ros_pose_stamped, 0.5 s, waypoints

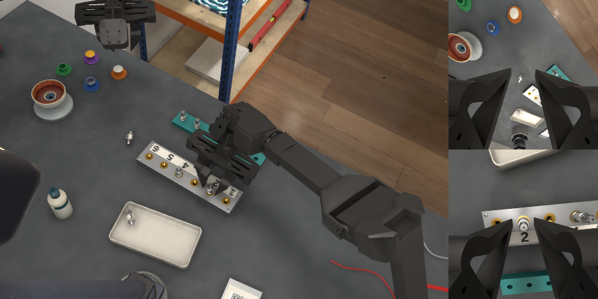R 266 -18 45, -24 7 -97, 15 99 3, 29. L 403 263 192, 2 0 -100, 53 -85 1, 33. Camera -163 -172 882, 52 17 -84, 41 -91 8
right_pose: {position: {x: 0.2658, y: -0.0184, z: 0.0448}, orientation: {x: -0.074, y: -0.989, z: -0.025, w: 0.123}}
right_gripper: {position: 0.0288}
left_pose: {position: {x: 0.4027, y: 0.2632, z: 0.1917}, orientation: {x: 0.961, y: 0.275, z: 0.008, w: 0.004}}
left_gripper: {position: 0.0326}

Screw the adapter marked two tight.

right_pose: {position: {x: 0.2639, y: -0.0167, z: 0.0438}, orientation: {x: 0.282, y: -0.959, z: 0.000, w: 0.007}}
left_pose: {position: {x: 0.4027, y: 0.2632, z: 0.1917}, orientation: {x: 0.961, y: 0.275, z: 0.007, w: 0.004}}
